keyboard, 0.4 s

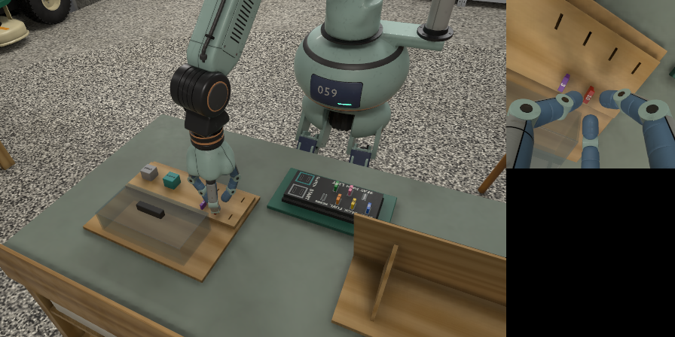R -95 547 547, 0 100 0, 89 0 -46, 21, tips 0 -18 147, 17 10 147, -16 9 146. Base. Camera 1354, -2 65 76, 100 4 0

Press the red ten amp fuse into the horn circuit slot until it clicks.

> f6 k1 q1
